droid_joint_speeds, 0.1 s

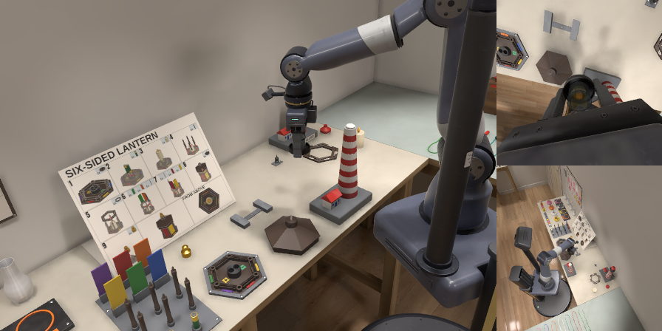R joints -53 18 91 0 71 -3, 295 318 225, -1 0 -100, 83 -55 -1, 55. Torso joints 526. Base. Camera -595 733 772, 82 -25 -52, -34 -94 -8

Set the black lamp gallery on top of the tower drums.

[0.32, -0.50, 0.19, 0.01, 0.30, -0.14, 0.58, 0.000, 0.000, 0.000, 0.00]
